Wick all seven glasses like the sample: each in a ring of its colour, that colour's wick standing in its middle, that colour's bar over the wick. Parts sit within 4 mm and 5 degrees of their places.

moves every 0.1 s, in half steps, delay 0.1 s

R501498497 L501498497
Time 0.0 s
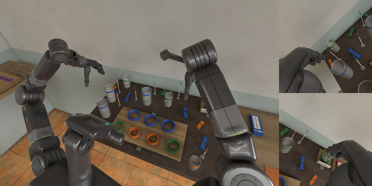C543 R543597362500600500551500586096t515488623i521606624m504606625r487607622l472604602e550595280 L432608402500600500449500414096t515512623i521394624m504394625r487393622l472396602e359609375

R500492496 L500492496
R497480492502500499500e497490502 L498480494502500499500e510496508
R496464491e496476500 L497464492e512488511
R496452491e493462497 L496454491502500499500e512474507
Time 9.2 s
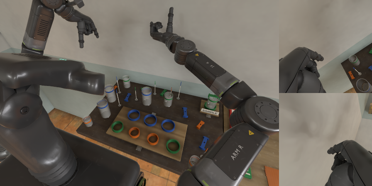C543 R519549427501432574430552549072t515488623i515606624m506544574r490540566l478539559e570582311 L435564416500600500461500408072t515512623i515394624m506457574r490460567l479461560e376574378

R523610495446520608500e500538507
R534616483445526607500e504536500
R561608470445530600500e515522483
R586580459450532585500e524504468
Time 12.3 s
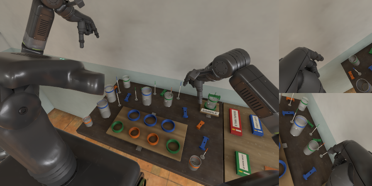C543 R548606367500600500470500596072t515488623i515606624m506544574r490540566l478539559e587586278 L435564416500600500461500408072t515512623i515394624m506457574r490460567l479461560e376574378

hold
R493508512t500505501i500496501 L502518499500502500500t500495501i500504501e489508498
R485522529t500510502i500490502 L503542498500504500500t500490502i500510502e471514492
R475538550t500512501i500488501 L504572500500506500500t500488501i500512501e453522485
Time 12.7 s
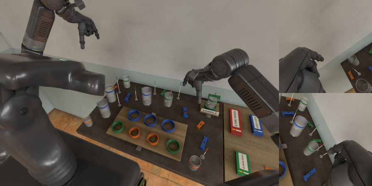C543 R547608368500600500470500596067t515491624i515602625m506544574r490540566l478539559e586587279 L436566416500600500461500408067t515509624i515398625m506457574r490460567l479461560e376574378

R467544567t500512500i500487500 L507592500500506500500t500492501i500508501e452538488
R462554574t500510500i500489500 L507608500500508500500t500489501i500511501m500500499r500500498l500500499e457556489
R463556579t500504500i500495500 L510608501499508498500t500500499i500501500m501500500r500500499e467558493
R463558579 L510612501499508498500t500499499i500501499m500500501e464556488
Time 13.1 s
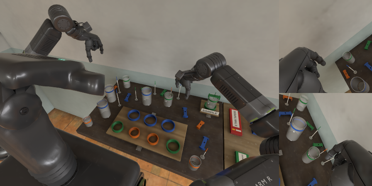C543 R541618383500600499470500595045t515505625i515586625m506544574r490540566l478539559e583589291 L437586417500600500456500410047t515496625i515412626m506456574r490460566l479461559e367582376

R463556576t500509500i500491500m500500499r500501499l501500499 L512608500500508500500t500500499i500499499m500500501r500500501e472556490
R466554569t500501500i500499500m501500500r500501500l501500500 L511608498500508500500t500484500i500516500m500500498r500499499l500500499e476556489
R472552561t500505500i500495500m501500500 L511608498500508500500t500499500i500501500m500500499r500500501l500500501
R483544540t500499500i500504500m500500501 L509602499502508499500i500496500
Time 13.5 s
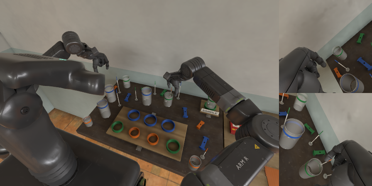C543 R533630398500600499470501595038t515509625i515582626m507544574r490541566l479539559e576593305 L440610417500600499451499413037t515489625i515419626m506456573r490460565l478461559e361593374

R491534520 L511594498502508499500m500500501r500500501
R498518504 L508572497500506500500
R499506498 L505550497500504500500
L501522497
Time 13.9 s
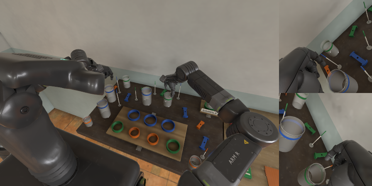C543 R531636403500600500470500596040t515509625i515585626m506544575r490541566l479539559e573597310 L441628417500600500447500415047t515495624i515411626m506457574r490460566l478461560e357602371

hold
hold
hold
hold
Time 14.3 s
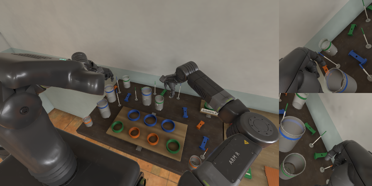C543 R531636403500600500470500596040t515509625i515585626m506544575r490541566l479539559e573597310 L441630417500600500446500416047t515496624i515411626m506457574r490460566l478461560e356603370

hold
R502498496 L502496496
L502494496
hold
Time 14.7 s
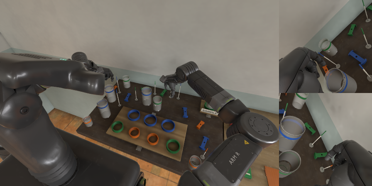C543 R531637403500600500470500596040t515509625i515585626m506544575r490541566l479539559e573597310 L441630417500600500446500416047t515496624i515411626m506457574r490460566l478461560e356603371

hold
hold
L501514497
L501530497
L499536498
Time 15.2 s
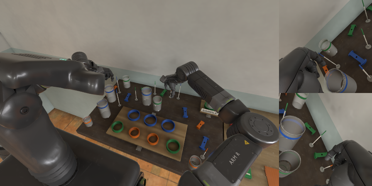C543 R532637403500600500470500596040t515509625i515585626m506544575r490541566l479539559e573597310 L442630417500600500446500416047t515496624i515411626m506457574r490460566l478461560e357603371

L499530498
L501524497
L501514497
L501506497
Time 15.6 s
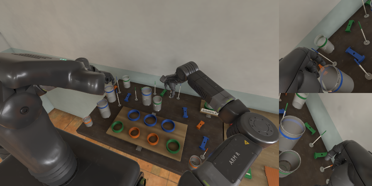C543 R531637403500600500470500596040t515509625i515585626m506544575r490541566l479539559e573597310 L441637417500600500446500416047t515496624i515411626m506457574r490460566l478461560e356606369

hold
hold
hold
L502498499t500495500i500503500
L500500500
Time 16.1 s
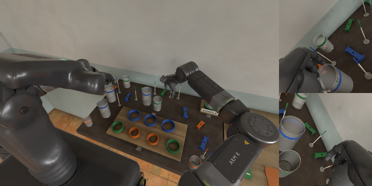C543 R532637403500600500470500596040t515509625i515585626m506544575r490541566l479539559e573597310 L441638417500600500446500416047t515495624i515411626m506457574r490460566l478461560e355606369

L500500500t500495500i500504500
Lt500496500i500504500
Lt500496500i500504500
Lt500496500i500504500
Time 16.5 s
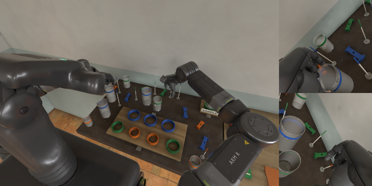C543 R532637403500600500470500596040t515509625i515585626m506544575r490541566l479539559e573597310 L441639417500600500446500416038t515489624i515416626m506457574r490460566l478461560e355606369

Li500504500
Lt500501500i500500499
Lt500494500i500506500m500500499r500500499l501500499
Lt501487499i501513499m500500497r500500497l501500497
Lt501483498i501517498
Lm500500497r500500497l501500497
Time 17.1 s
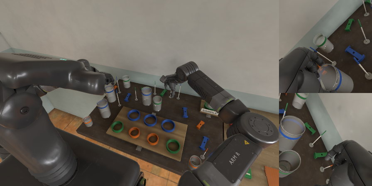C543 R532637403500600500470500596040t515509625i515585626m506544575r490541566l479539559e573597310 L441639417500600500446500416034t515487625i515420626m506456572r490460564l479461558e355606369

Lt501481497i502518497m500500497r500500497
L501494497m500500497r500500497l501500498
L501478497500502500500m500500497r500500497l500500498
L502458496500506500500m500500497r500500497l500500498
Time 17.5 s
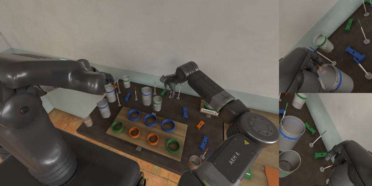C543 R531637403500600500470500596040t515509625i515585626m506544575r490541566l479539559e573597310 L441638417500600500446500416033t515486624i516420625m506456568r490460561l479461555e355606369

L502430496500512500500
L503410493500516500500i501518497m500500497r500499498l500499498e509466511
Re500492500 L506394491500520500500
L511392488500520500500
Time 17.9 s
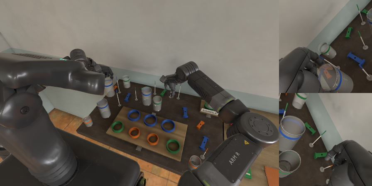C543 R531637403500600500470500596040t515509625i515585626m506544575r490541566l479539559e573597310 L442624417500600500439500421033t515486624i515420625m506456565r490460558l479460553e357602371

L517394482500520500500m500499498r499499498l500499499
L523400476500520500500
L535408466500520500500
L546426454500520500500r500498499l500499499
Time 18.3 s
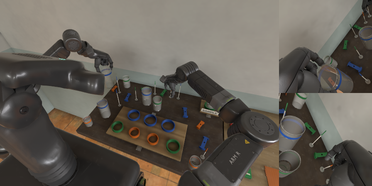C543 R532637403500600500470500596040t515509625i515585626m506544575r490541566l479539559e573596309 L446603413500600500428500431033t515486624i515420625m506455562r490459556l478459552e362594375

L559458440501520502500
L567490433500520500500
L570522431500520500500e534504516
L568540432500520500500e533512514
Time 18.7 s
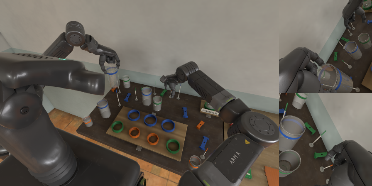C543 R532637403500600500470500596040t515509625i515585626m506544575r490541566l479539559e573596309 L458596401500600500418500442033t515486624i515420625m506455562r490457556l478458551e372590379

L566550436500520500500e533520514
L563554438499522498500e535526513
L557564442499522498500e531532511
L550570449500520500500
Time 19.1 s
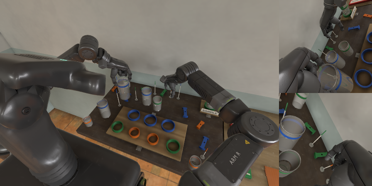C543 R532637403500600500470500596040t515509625i515585626m506544575r490541566l479539559e573596310 L472608388500600500411500455033t515486624i515420625m506455562r490457556l478458551e379593382

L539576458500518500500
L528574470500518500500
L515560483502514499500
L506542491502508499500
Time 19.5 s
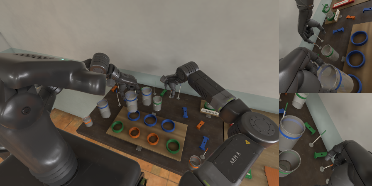C543 R532637403500600500470500596040t515509625i515585626m506544575r490541566l479539559e573596309 L479623381499600500405499468033t516486624i515420625m506455562r490457556l478458551e383601383

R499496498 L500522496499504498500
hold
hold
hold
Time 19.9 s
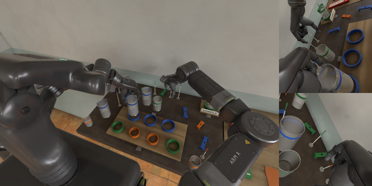C543 R532636403500600500470500596040t515509625i515585626m506544575r490541566l479539559e573596309 L480628380500600500405500470033t515486624i515420625m506455562r490457556l478458551e383605383

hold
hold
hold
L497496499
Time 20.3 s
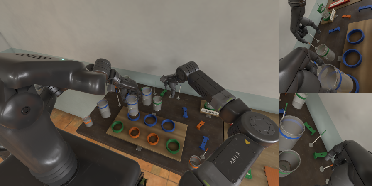C543 R532636403500600500470500596040t515509625i515585626m506544575r490541566l479539559e573596309 L480628380500600500405500470033t515486624i515420625m506455562r490457556l478458551e383605383

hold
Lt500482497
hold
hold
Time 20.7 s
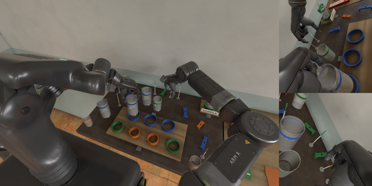C543 R532636403500600500470500596040t515509625i515585626m506544575r490541566l479539559e573596309 L480628380500600500405500470033t515486624i515420625m506455562r490457556l478458551e382605383

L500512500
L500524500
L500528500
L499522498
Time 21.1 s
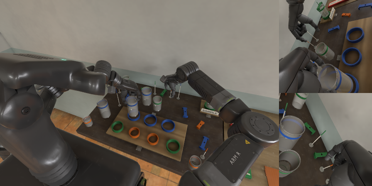C543 R532636403500600500470500596040t515509625i515585626m506544575r490541566l479539559e573596309 L480631381500600500405500470033t515486624i515420625m506455562r490457556l478458551e382606382

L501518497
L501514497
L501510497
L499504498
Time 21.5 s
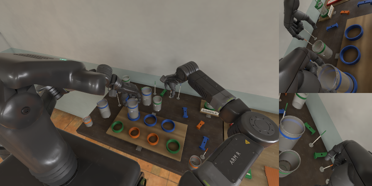C543 R532636403500600500470500596040t515509625i515585626m506544575r490541566l479539559e573596309 L480635381500600500405500470033t515486624i515420625m506455562r490457556l478458551e382609382

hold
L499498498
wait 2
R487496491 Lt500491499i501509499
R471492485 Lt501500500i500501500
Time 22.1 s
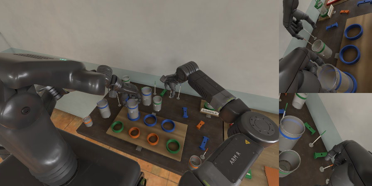C543 R532636403500600500470500596040t515509625i515585626m506544575r490541566l479539559e573596309 L480636381500600500405500470033t515486624i515420625m506455562r490457556l478458551e381609382

R452488476 Lt500501500i500499500
R439486472 Lt500501500i500499500
R436488470 Lt500502500i500498500
R445494474 L499496498t500502500i500498500
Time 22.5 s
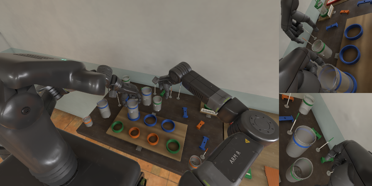C543 R521634398500600500470500596040t515509625i515585626m506544575r490541566l479539559e573595310 L480636381500600500405500470037t515488624i515418625m506455562r490457556l478458551e381609382

R462506482 L499478498t500506500i500494500m500501504r500501504l500502503
R479514490 L499456503i500495500m500501506l500501503
R491512494 L495438522i500497500m500500506r500502507l501502506
L490432547m500500506l501500503
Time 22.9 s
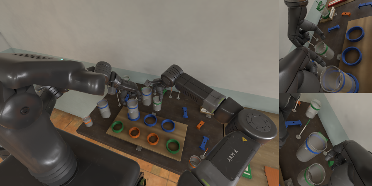C543 R514636395500600500470500596040t515509625i515585626m506544575r490541566l479539559e572595311 L480630381500600500405500470044t515494624i515412625m506456567r490458559l478459554e382607382

L482446576m500500506r500499503l500500503
L476468596r500500502l500500502e490482499
L475486604r500500502
L475494609r500501502
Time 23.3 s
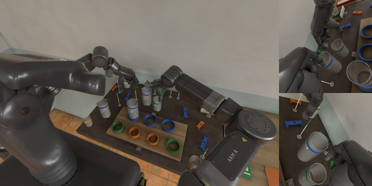C543 R514637395500600500470500596040t515509625i515585626m506544575r490541566l479539559e572596311 L476621398500600499405500470045t515495624i515412625m506456574r490459564l478460558e381602383

L475500609l500500501
L476500606
L476500606503500501500
L476502606l501501501
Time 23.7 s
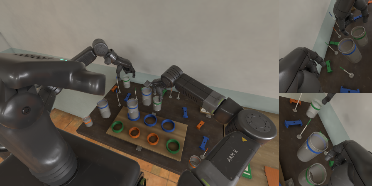C543 R514636395500600500470500596040t515509625i515585626m506544575r490541566l479539559e572596311 L471621419500600499405500470045t515495624i515412625m506456574r490460566l478460559e383602383

L477512605
L478522602
L481542586
L485558565
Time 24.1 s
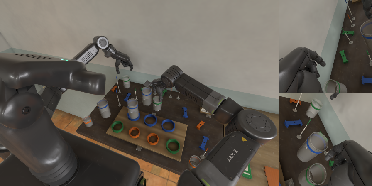C543 R514636395500600500470500596040t515509625i515585626m506544575r490541566l479539559e572596311 L466625443500600499404500470045t515495624i515412625m506456574r490460566l479461560e391601385

L491558537e520512501
L497544514
L499522503
hold
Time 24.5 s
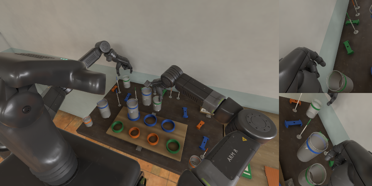C543 R514636395500600500470500596040t515509625i515585626m506544575r490541566l479539559e572595311 L464635451500600500404500471045t515495624i515412625m506456574r490460566l479461560e396603385

L501496497
hold
R500502500
R499514498
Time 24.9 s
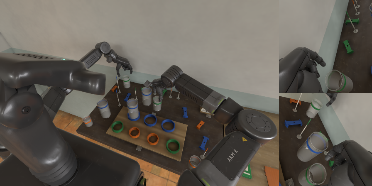C543 R514636395500600500470500596040t515509625i515585626m506544575r490541566l479539559e572596311 L464636451500600500404500470045t515495624i515412625m506456574r490460566l479461560e396604385

R501528497
R501534497e500512500
R501530497
R501522497
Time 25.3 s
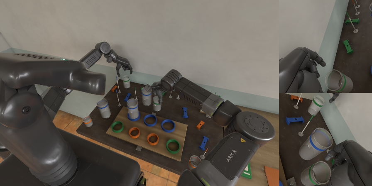C543 R514642395500600500470500596040t515509625i515585626m506544575r490541566l479539559e572598311 L464636451500600500405500470045t515495624i515412625m506456574r490460566l479461560e396604385

R501514497
hold
R499500498
hold
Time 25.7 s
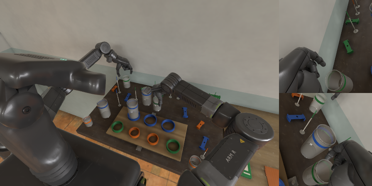C543 R514645395500600500470500596040t515509625i515585626m506544575r490541566l479539559e572599311 L464636451500600500405500470045t515495624i515412625m506456574r490460566l479461560e396604385

hold
R502498499t500502500i500498500
R502500499t500504500i500496500
Ri500496500
Rt500503500i500495500
Rt500503500i500495500
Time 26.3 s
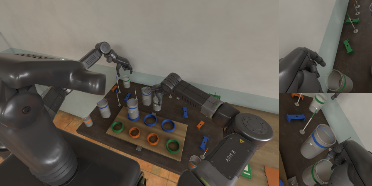C543 R514646395500600500470500596035t515512625i515581626m506544575r490541566l479539559e572600311 L464636451500600500405500470045t515495624i515412625m506456574r490460566l479461560e396604385

Ri500495500
Rt500503500i500495500
Rt500500499i500499500
Rt500507499i500493499m500500499r500500499l500500499
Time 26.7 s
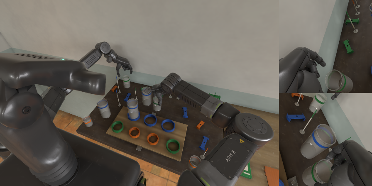C543 R514646395500600500470500596031t515514625i515576626m506544575r490541566l479539559e572600311 L464636451500600500405500470045t515495624i515412625m506456574r490460566l479461560e396604385

Rt501514498i501487498m500500497r500500497l500500497
Rt501518497i502483496
Rm500500497r500500497l501500497
Rt501518497i502482496m500500497r500500497
R501494497500498500500m500500497l500501498
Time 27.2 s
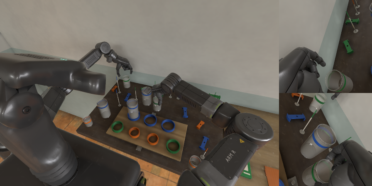C543 R514646395500600500470500596028t515516624i516575625m506544571r490541563l479539556e572600311 L464636451500600500405500470045t515495624i515412625m506456574r490460566l479461560e396604385

R500478496500494500500m500500497r500500497l500500498
R502458489500490500500
R506446465500480500500m500500497r500500497l500501498
R511446440500472500500
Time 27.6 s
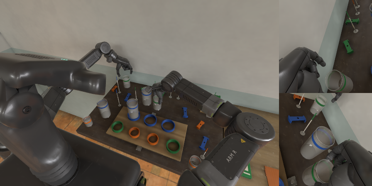C543 R514642394500600500467500594028t515516624i515575625m506544568r491540560l479540554e572598310 L464636451500600500405500470045t515495624i515412625m506456574r490460566l479461560e396604385

R518458417500466500500m500500497r499501498l500501498
R521474403500464500500 L501498497
R523488395500462500500e541500419
R522492393498462501500m500501498r500501499l500501499
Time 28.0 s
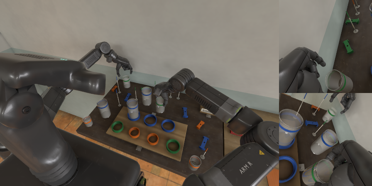C543 R517634382501600500449500586028t515516624i515575625m506544565r490541557l479541552e580596299 L464636451500600500405500470045t515495624i515412625m506456574r490460566l479461560e396604385

R522492393498462501500
R520494394498462501500
R521494396498462501500
R521494396498462501500
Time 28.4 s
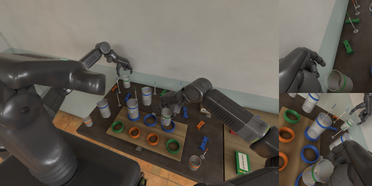C543 R522632360500600501428500569029t515516624i515575625m506545563r490542556l478542551e587597281 L465636451500600500405500470045t515495624i515412625m506456574r490460566l479461560e396604385

R519494400497464499500
R516498411497468499500
R513510435498474501500
R507520462498482501500
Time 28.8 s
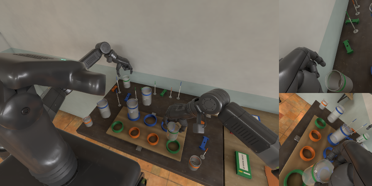C543 R526631337500600501411500546029t515516624i515575625m506545562r490542556l478542551e589597264 L465636451500600500405500470045t515495624i515412625m506456574r490460566l479461560e396604385

R502516484
R500506496499496498500
hold
R499498498500500500500
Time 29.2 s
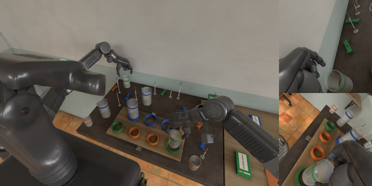C543 R527635333500600500408500538029t515516624i515575625m506545562r490542556l478542551e589598260 L465637451500600500405500470045t515495624i515412625m506456574r490460566l479461560e396604385

hold
R499500498 L498500497t500497500i500502500
R497510499 L499514498i500503500
R497522499 L497528499t500491500i501509500m500500498r500500498l500500498
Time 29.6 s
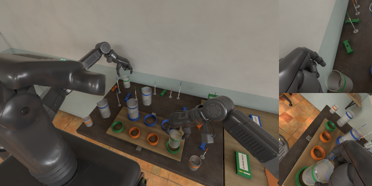C543 R528635333500600500408500538029t515516624i515575625m506545562r490542556l478542551e589598260 L465636451500600500404500470045t515494624i515412625m506456574r490460566l479461560e396604385

R499526498 L497534499t500499500i500502500m500500501r500500501l500500499
R499524498 L496530498i500499500m500500501r500500501l500500501
R499518498e498498501 L498520497l500500501
R499514498 L499514498
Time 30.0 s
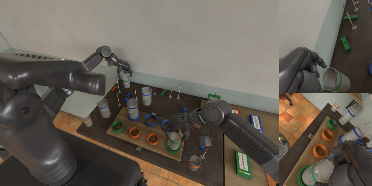C543 R527640333500600500408500538029t515516624i515575625m506545562r490542556l478542551e589600260 L464643451500600500404500470039t515490624i515417625m506456574r490460566l479461559e395607385

R499508498
R499506498
hold
hold
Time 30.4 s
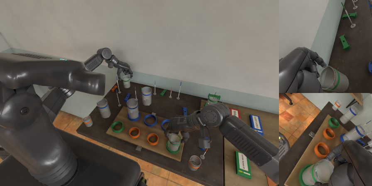C543 R528643333500600500408500538029t515516624i515575625m506545562r490542556l478542551e589600259 L464645451500600500405500470041t515491624i515416625m506456574r490460566l479461560e396608385

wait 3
R497498499
R496498500
hold
hold
